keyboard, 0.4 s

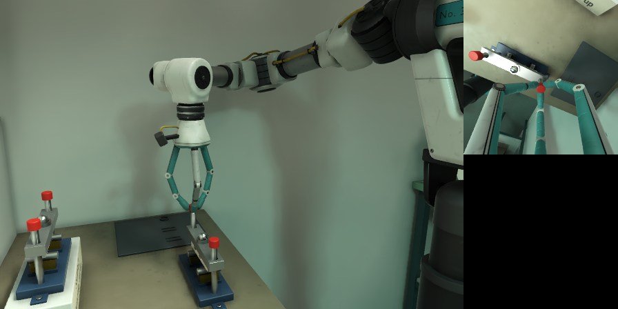R -89 281 746, 0 100 3, -30 -3 95, 12, tips 0 -11 198, 10 7 199, -13 7 199. Base. Camera 416, 0 21 98, 100 0 0

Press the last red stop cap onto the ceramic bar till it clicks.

> d1 f3 w2 z8 index 1 0 0
